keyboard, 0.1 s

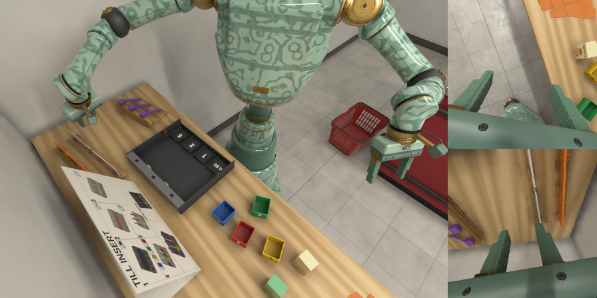R -472 645 622, -27 93 23, -63 1 -78, 36. L 456 578 360, 7 94 -34, -98 0 -19, 80. Base. Camera 857, 1 79 61, 100 -2 0

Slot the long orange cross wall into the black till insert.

R> f9 L> f9
